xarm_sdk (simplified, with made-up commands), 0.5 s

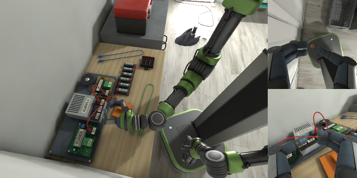R 601 -170 965, 58 -80 -12, -81 -57 -14, 21, tips 0 -20 129, 12 19 130, -12 18 130. L 281 99 742, 23 -11 -97, -43 -90 0, 21, tips 0 19 130, 12 -19 130, -12 -19 130. Base. Camera 550 135 1585, -13 -50 -86, -95 30 -3
right.set_servo_cartesian([600.6, -169.9, 964.9, -131.0, -79.1, -103.4])
right.set_gripper_position(144)
right.move_thumb(0.0, -19.8, 129.4)
right.move_index(11.5, 19.0, 130.1)
right.move_middle(-11.5, 18.3, 130.2)
left.set_servo_cartesian([281.2, 98.7, 741.7, -179.8, -15.0, -25.4])
left.set_gripper_position(140)
left.move_thumb(0.0, 19.4, 129.7)
left.move_index(11.5, -18.6, 130.2)
left.move_middle(-11.5, -18.6, 130.2)
base.move(0.0, 0.0, 0.0)

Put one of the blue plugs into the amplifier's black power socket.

right.set_servo_cartesian([593.8, -211.8, 994.3, -130.8, -61.0, -119.0])
right.set_gripper_position(146)
right.move_thumb(0.0, -19.2, 129.4)
right.move_index(11.5, 19.1, 130.1)
right.move_middle(-11.5, 18.9, 130.2)
left.set_servo_cartesian([281.1, 98.6, 741.7, -179.8, -15.0, -25.4])
left.set_gripper_position(146)
left.move_thumb(0.0, 20.1, 129.6)
left.move_index(11.5, -18.9, 130.5)
left.move_middle(-11.5, -18.9, 130.5)
